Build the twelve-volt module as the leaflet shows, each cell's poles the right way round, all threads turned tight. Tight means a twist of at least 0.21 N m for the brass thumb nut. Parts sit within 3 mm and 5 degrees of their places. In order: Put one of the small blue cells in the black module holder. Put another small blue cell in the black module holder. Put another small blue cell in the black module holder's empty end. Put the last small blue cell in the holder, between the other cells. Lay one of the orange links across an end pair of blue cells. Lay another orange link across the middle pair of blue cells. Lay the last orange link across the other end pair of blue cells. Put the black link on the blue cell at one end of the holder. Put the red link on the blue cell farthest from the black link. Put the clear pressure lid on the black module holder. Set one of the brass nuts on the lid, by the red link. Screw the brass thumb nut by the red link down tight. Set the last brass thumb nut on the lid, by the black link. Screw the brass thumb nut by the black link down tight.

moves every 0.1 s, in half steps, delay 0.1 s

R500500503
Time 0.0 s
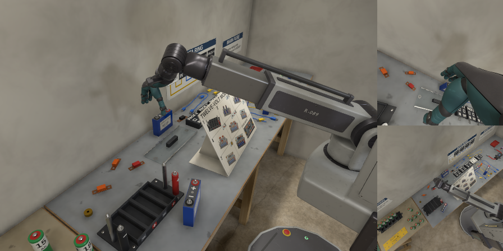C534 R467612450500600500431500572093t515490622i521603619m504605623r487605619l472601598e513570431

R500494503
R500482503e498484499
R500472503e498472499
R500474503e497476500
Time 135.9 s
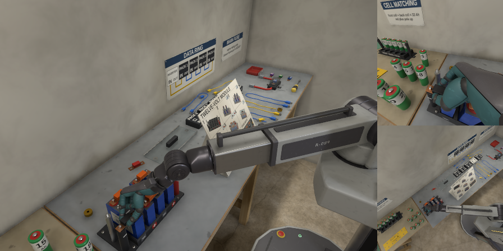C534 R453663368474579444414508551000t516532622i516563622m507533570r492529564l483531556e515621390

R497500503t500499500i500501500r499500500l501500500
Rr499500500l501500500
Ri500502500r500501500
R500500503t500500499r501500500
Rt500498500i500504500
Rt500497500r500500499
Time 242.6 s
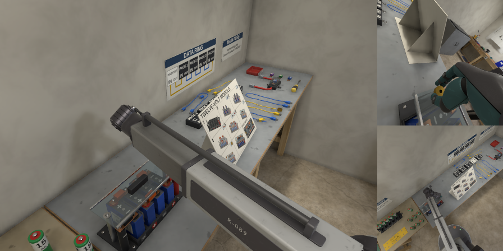C534 R475656426500600500599500515030t516526622i524570624m506571623r492530573l482531567e466606401

R499498501500478500500t499497500i500502499r499501503
R499498501500456500500r499501503l500501502
R499500501500436500500l500501502
R497500500500422500500r500500502
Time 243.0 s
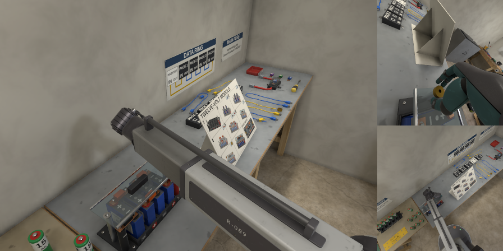C534 R475656427500600500589500545035t515522622i524572623m506573622r491531577l481532570e470606393

R497500500500414500500t500501500
R499500499500412500500
R499500499500416500500
R499502499501426501500
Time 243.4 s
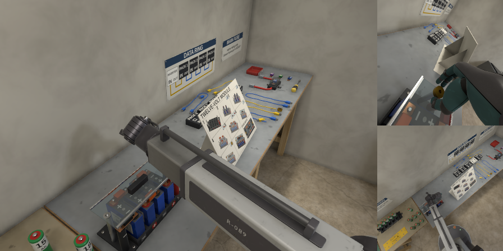C534 R475656426501600499538500593034t515523622i524572623m506573622r491531578l481532570e483606382

R499502499501442501500
R500502500501466501500
R499502501501488501500
R499500501500498500500
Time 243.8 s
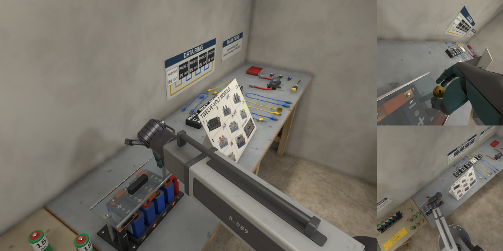C534 R474656426500600500517500599034t515523622i524572623m506573622r491531578l481532570e490606380

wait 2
Rt500502500
Rt500505500i500496500m501496500
Rt500505500i500493500m501493500
Rt500505500i500490500m500490501
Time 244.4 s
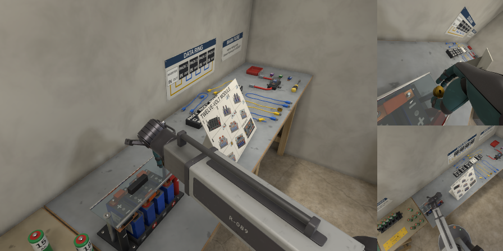C534 R475656426500600500517500599030t515526622i524570623m506571622r491531578l481532570e490606380

Rt500502500i500496500m500496500
Rt500499500i500496500m500501500
Rt502517494i499494498m500492496r500499498l501500499
Rt504532486i498486496m499484493r500499496l502499496
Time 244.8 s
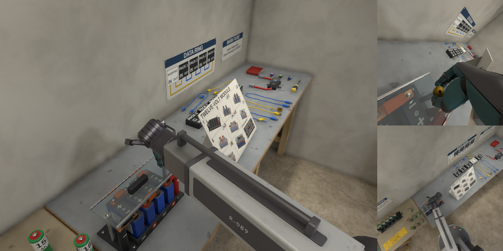C534 R475656426500600500517500599023t515527622i524563623m507567623r491531578l481532570e490606380

R499502501500504500500t506541478i497481493m499478490
R500500503500520500500t505536481i497484494m499480491r500499496l502499496
R501500504500538500500t503529487i498488496m498483493r500499496l502500496
R500500506500546500500m497483493r500499496l501500496
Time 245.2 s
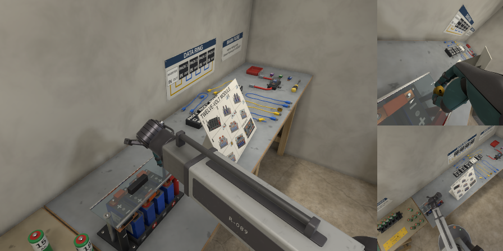C534 R474656426500600500527500596018t514530621i523560622m509566622r492530574l483531566e486606380

R501500504500548500500t507531485i498488496m497482492r500499496l501499496
R504500504500548500500i498490497r500499496l501499496
R506500503499548499500t512529487i499492498m498483493r500499496l501500496
R506500503499550499500t514527489i499494499m499484494r500499496
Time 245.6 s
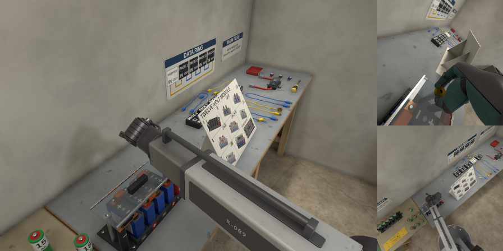C534 R474656426499600500559500581018t507530621i523558621m507568623r492529570l484530560e477606385

R507500502500550500500t516526490i499496499m499484494r500499496
R507500502500550500500t517524491r500500496l500500498
R506500500499550499500t507517494i499500499m499486495
R506500497499550499500t498511496m499481493r500500497
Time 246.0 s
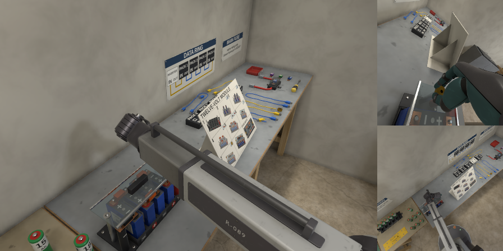C534 R474656427499600501584500555006t523540619i523554621m507567623r492528566l484531557e470606392

R506498495499550499500t493505499i500499500m499481493r500500497
R507498493497550500500t493508498i500498500m499480492
R506500492497546500500t496514494i499497500m498485495r500501498
R500500492497528500500t495511495m498488496
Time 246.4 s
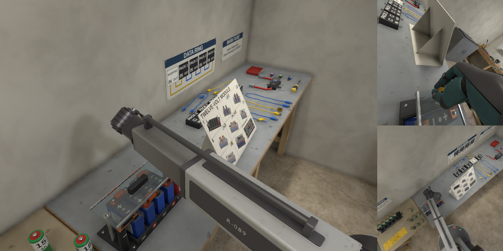C534 R476656428500600501598500521004t522540619i523554621m508564623r492528565l483531556e466606401

R499498490t495507497i499500500m498490497
Rt494498500i501503500m499492497
R498500489500502500500t494495502i501504501m499494498
Rt493493502i501505501m499495498l500500502
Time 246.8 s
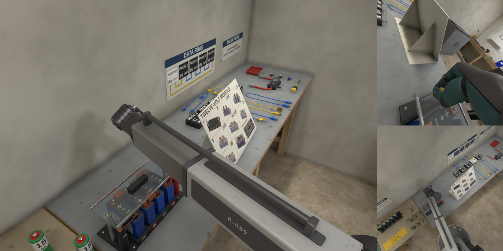C534 R476656428500600501599500513001t523544618i523556621m507565623r492529564l483531556e466606402

Rt493492503m499496499r499501500l500500503
Rt492492503i500503501r499501501l500500502
Rt491490503i500505501m499498499r500500503l501499504
R496500493497498500500t491485503i501509501m500503499r500500503l500501508
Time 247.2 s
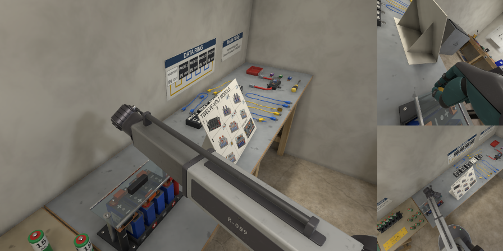C534 R476656428500600501599500512007t524542618i523561623m507566624r492529567l483530559e466606402

R495500491497496500500t491481503i501511500m500506499r500502510
R495500491499494501500t490481503i500509500m500506499r499502508l499501507
R499498496500488500500t492487501m500504499r499502507l500500503
R500498500500476500500t498496501l500501506
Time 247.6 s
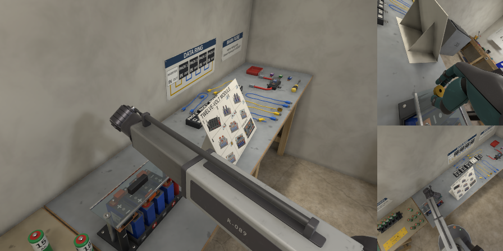C534 R475656427500600500598500520035t514522622i523572623m507573622r491531576l482531566e466606400

R499500501500456500500i500501500m499500500
R497500500500436500500t501502500m500499500r500500501
R497500500500424500500
R497500500500416500500
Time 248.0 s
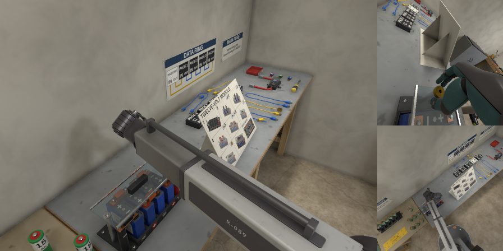C534 R475656427500600500581500558035t515522622i523572623m506572622r491532579l482532570e472606390

R499500499500412500500
R499500499500414500500
R499502499501426501500
R499502499501442501500
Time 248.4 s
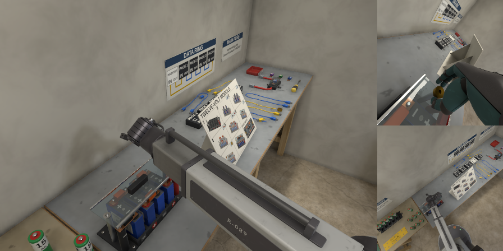C534 R474656426501600500531500595034t515523622i523572623m507572622r491532579l482532570e486606381

R500502500501466501500
hold
hold
Rt500502500i500499500
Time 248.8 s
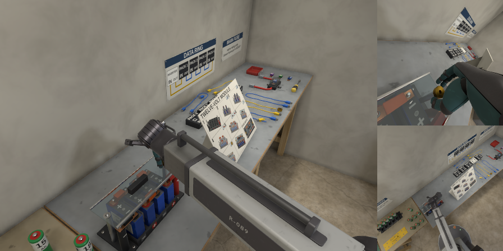C534 R474656426500600501517499599034t515523622i523572623m507572622r491532579l482532570e490606380

Rt500505500i500495500m500496500
Rt500508500i500492500m500492500
Rt500504500i500495500m500491500
Rt500499500i500495500m500496500
Rt501508498i500496499m499497499
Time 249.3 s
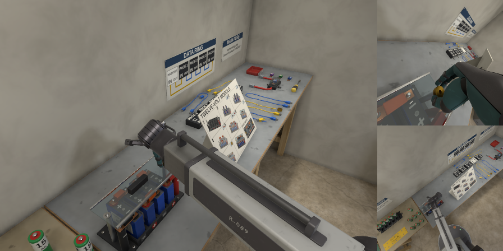C534 R475656426500600501517499599024t515527622i523566623m507566623r491532579l482532570e490606379

Rt503525490i499488497m499489495r500499496l501500498
Rt505540480i497481493m499481491l501499496
R500500503500504500500t506542477i497481493m499479490r500499496l502499496
R500500503500520500500t505538480i497483494r500499496l502499496
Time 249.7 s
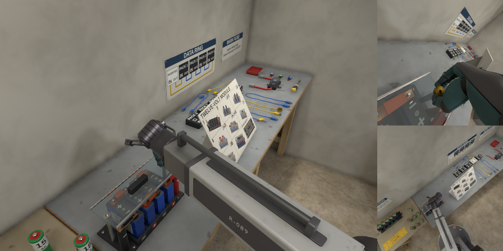C534 R474656426500600501517499598018t515530621i523560622m507565622r491531576l483531567e490606379

R501498504500538500500r500499496l501500496
R501498504500548500500r500499496l501499496
R503498506499548499500t507534483i499487496m499482492r500499496l501499496
R504498504499548499500t509529487i499491497m499484493r500499496l501500496
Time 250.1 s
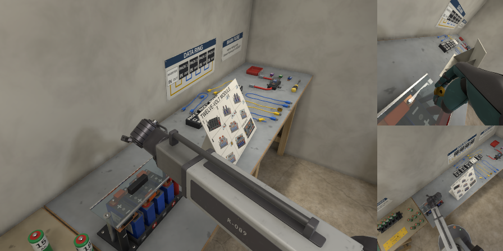C534 R474656426500600500547500588017t509530621i522558621m507566623r491530572l484530562e482606382

R506498503500550500500t511526489i500495498m499486494r500499496
R506498503500550500500t513523491i499498499m498487495r500499496
R507498502500550500500t515521492m498487495r500499496l500500498
R507498502499550499500t517521493i499499500r500500496
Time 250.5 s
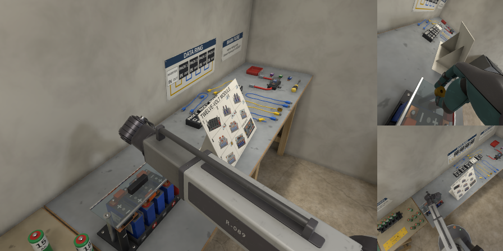C534 R474656427499600501572500569017t510531621i523557621m508569623r492529568l484531558e474606388

R507498499499550499500t506518493i500498500m498482493r500500496
R506498497499552499500t499519491i499495498m498478490l500501500
R506498495499550499500t495514494i499495499m499478490r500500497
R506498495500550500500t494514494i499495499m499477489
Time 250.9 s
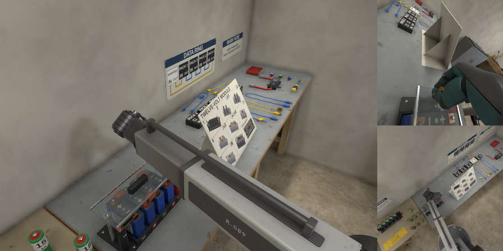C534 R475656428500600501592500538003t523542618i522553620m505566623r492528566l484531556e468606397

R503498492499546501500t496513494i499494498m500485494
R498498491497528500500t496509497i499494498m499486496
R496498490t495504499i500497499m500489497r500500498
Rt494499502i500499500m499490498
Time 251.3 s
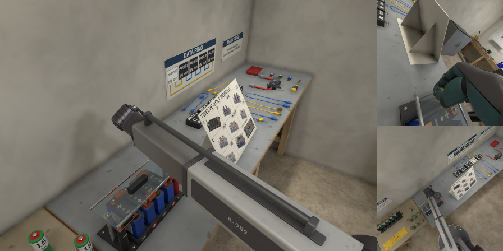C534 R476656428500600501599500514000t523547617i522555621m507564623r492528565l483531556e466606402

Rt493496502i500499500m499492497
Rt493495503i500499500m499493498
Rt492491503i500502501m499496498r500501502l501500503
Rt492483504i501509501m499502499r500499505l501499507
Rt491478504i500511501m499507499r499501509l500499510
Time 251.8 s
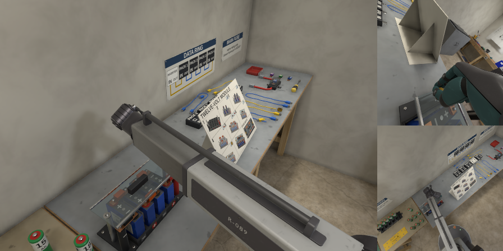C534 R476656428500600500599500513005t523542619i523560622m507566624r492529567l484531558e466606402

R498502491500496500500t491479504i500513501l499501511
R498500491500486500500t489478503i500508500m500505499r500501504
R499498496500476500500t494490501r500501503l499502505
R501498499500456500500t499499500r500501502l500501504
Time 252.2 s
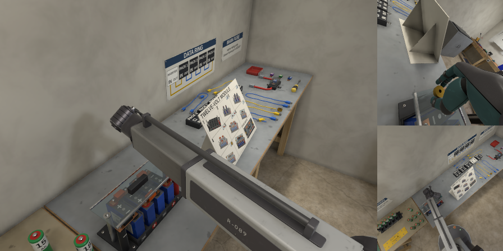C534 R475656426500600500597500523037t514520622i524572623m506572623r492530576l482531568e466606399

R501500499500436500500
R500500497500414500500t502503500r500501501
R500500500500400500500t501502500
R499500501500406500500
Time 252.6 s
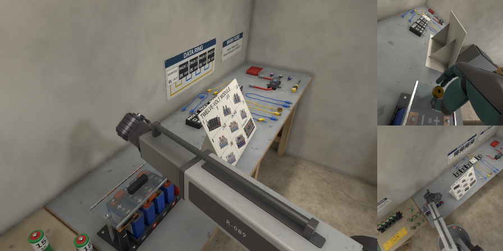C534 R476656426500600500566500575035t515522622i524572623m506573622r492531578l482532570e477606386

R499502501500424500500
R499502501501456501500
hold
hold
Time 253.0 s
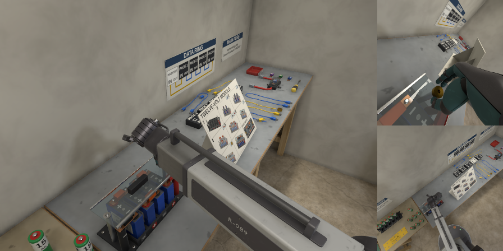C534 R475656426500600500535500594034t515523622i524572623m506573622r492531578l482532570e486606381

R500502500t500502500i500497500m500499501
R500504500t500505500i500494500m500496501
R500502500t500505500i500494500m500492500
R500502500500502500500t500505500i500493500m500494500
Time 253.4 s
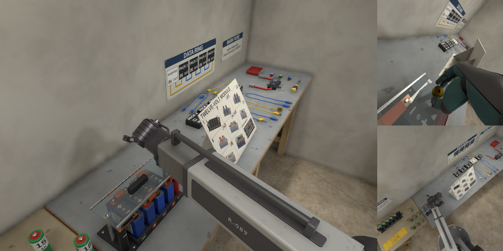C534 R476656426500600500536500593028t515525622i524567623m506569623r492531578l482532570e486606381

R499502501500512500500t500500499m500494500
R500502503500524500500t501509497i500495499m500496498r500500499
R500502503500534500500t503525491i498488497m499488495r500499496l501500498
R499500501499542499500t505538482i497482494m499482491l501499496
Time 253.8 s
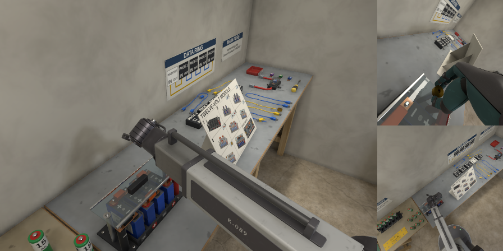C534 R476656426499600500550500586022t514527622i524563623m506565622r492531578l482532570e482606382

R499500501499546499500t507540480i497481493m499482491r500499496l502499496
R501500501500550500500i497480493m499482491r500499496l502499496
R501500501500550500500t511537482i497482494m499482492r500499496l502500496
R501500501499550499500t513534484i496484495m499483493r500499496l501499496
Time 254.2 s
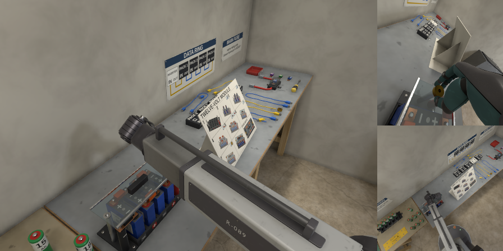C534 R475656426499600500578500563018t507530621i526561622m506564622r492530573l484531564e474606388

R503500500499550499500t515530487i496487496m500486494r500499496l501499496
R500500500500550500500t517525490i496490497m499488495r500499496l500499497
R500500500500550500500t518521493i497492498m500490496r500499496
R500500500499548499500t518517495i497493499m499491497r500499496l500501498
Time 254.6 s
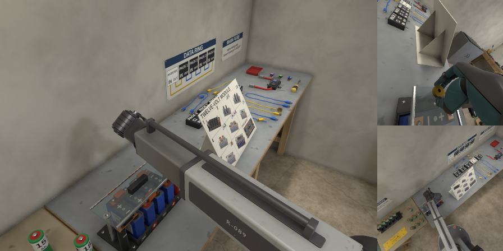C534 R476656426500600501596500529019t506529621i525563623m506564622r492529569l484530560e468606396

R500500503499530499500t517515496i497492498m500494498r500499496
Rt510514496i497493498r500500496
Rt510516495m500492497l500501499
R500500500499502501500r500500497l500501499
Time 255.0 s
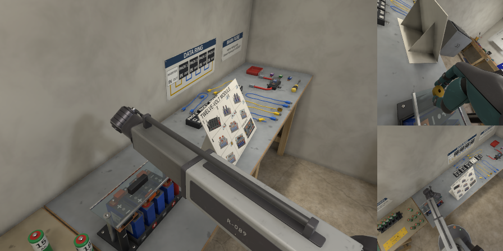C534 R476656426500600500599499517021t513527622i524563623m506565623r492528566l483531558e466606400

Rt511520494i498491498m500492497r500500497
Rt511522492i498489497m500492496
Rt508517495i498491498m500494498
R499500501500500500500t503506498i499497499m500498499r500501500
Rt499499500i500499500m500501500r500500501
R500500503500498500500i501500500
R500500503500494500500t500499500i500501500m500501500
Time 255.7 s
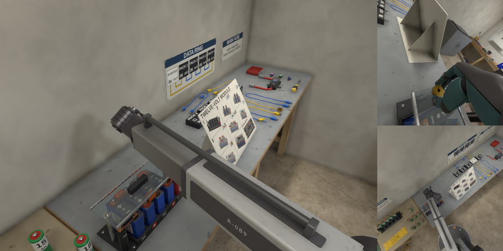C534 R476656426500600500599500517023t513526622i524565623m506565622r492528565l483531557e467606400

R499500501500488500500t501499500m500501500
R499498501500478500500t501497500i499503500m500503500
R499498501500456500500t501495500i500510500m500507500r500500503l500500502
R499500501500434500500t501497500i500507499m500507500r499501506l500499506
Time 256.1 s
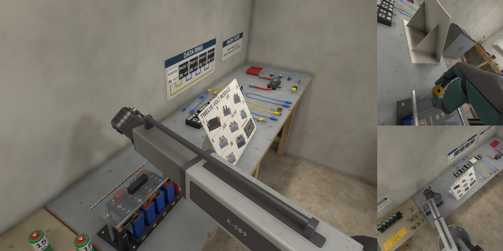C534 R476656426500600500595500531028t514524622i523567623m506567622r492528566l483531557e469606395

R499500501500416500500t501499500i500504499m500504500l500499508
R499500501500404500500t501501500r499501504
R499502501500412500500i500499500r500501503l499502508
R500502500501430501500r500501503
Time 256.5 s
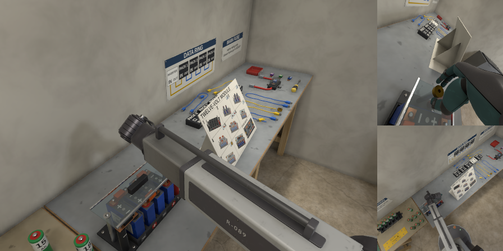C534 R476656426500600499558500582035t515522622i523573623m506573623r492529573l483530564e481606383

R500502500501460501500r500501503
Rr500501503
Rl500501502
R499502501500500500500
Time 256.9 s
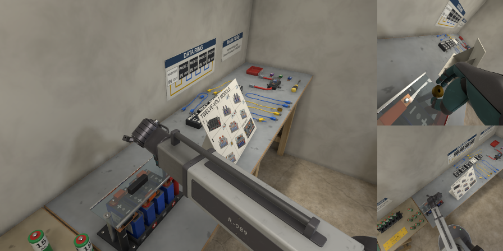C534 R476656426500600500536500593035t515523622i523572623m506573623r492531577l482532569e486606381

hold
Rt500502500m500499500l501500501
Rt500505500i500496500m500496500
Rt500509500i500492500m500492500
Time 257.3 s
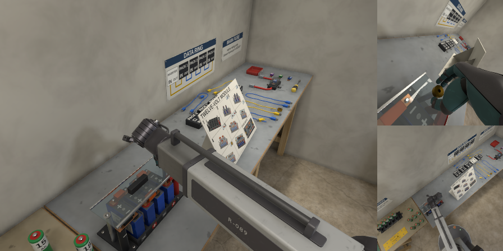C534 R475656426500600500536500593034t515523622i523572623m506572622r492531578l482533570e486606381

Rt500511500i500490500m500490500
Rt501505499i500499500m500499500
R500502503t502519493i499495498m500494497r500500497l501499498
Rt505534483i498487495m499485492r500499496l501499496
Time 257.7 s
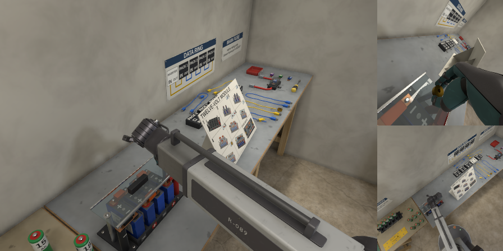C534 R475656426500600500536500593023t515528622i523566623m506567623r492531578l482532570e486606381

Rt506541476i497481492m499480490r500499496l502499496
Ri498482493r500499496l502499496
Rt506541476i497480493m500479490r500499496l502500496
Rt506540477r500499496l501499496
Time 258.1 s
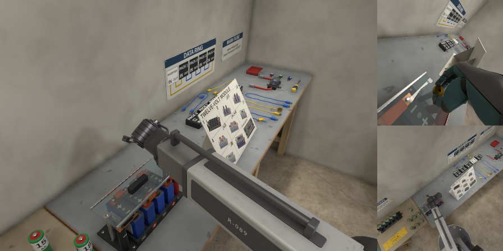C534 R475656425500600500536500593019t515530621i524564622m505566622r492530574l483531565e486606381

Rr500499496l501499496
R501500504500502500500r500499496l501499496
R501500504500512500500r500499496
R501500504500524500500r500499496
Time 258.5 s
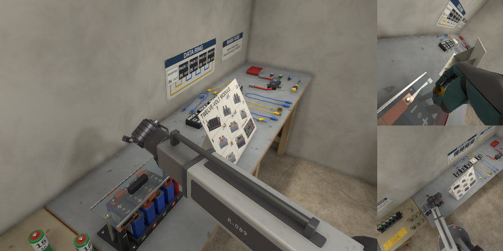C534 R475656425500600500537500593020t514530621i522564622m505566622r492529569l484530560e485606381

R504500504501534499500r500499496l500501499
R504500504501540499500
R506500503500544500500
R506500503500546500500t513540477i498481494r499501498l500501499
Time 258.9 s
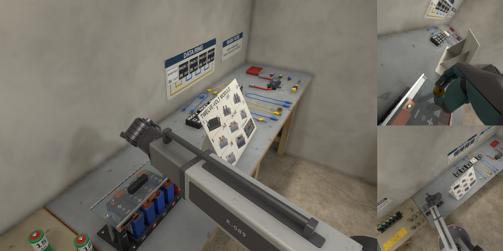C534 R475657426499600500563500578019t508531621i523564622m505566622r493528566l483530558e478606385

R504500502500546500500
R504500502499546499500
R504498502499548499500t516538479m500480491r500501497
R503498503501548499500
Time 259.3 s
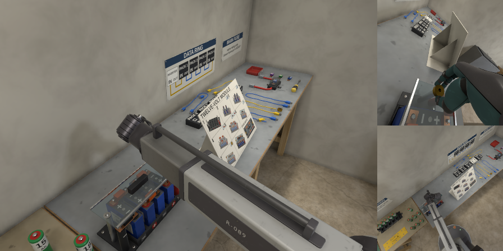C534 R475657426500600500583500556017t506531620i525562622m506565622r492529565l483531557e472606391

R501498501500546500500t520537480i496485494m499481491
R503498500499542499500t522535481i496486495
R501498501499526499500t524534482i496487495m497481491
Rt524534482m498482492
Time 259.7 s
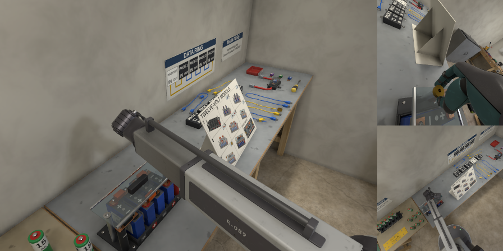C534 R476657426500600500596500528017t503532620i524562622m506565622r492529564l483531557e467607397

Rt525534482i496485495m499484493
R500498503t525534482i496484495m500486494
Rt517527489i497488497m501490496r500500499
Rt507509498i499495499m501497499
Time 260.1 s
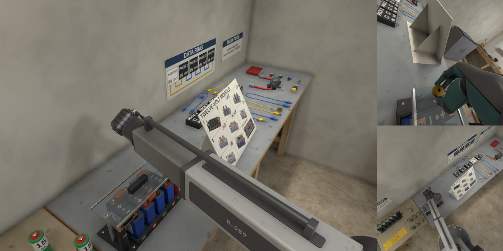C534 R476657425500600500596500528017t505532620i524564622m505563621r492529564l483531557e467607397

Rt498500499i501499499m500501500r499500500
Rt498499499m499502500r499500500
Ri500500499m499502500r500500499
Rt501500500m500502500r500500499
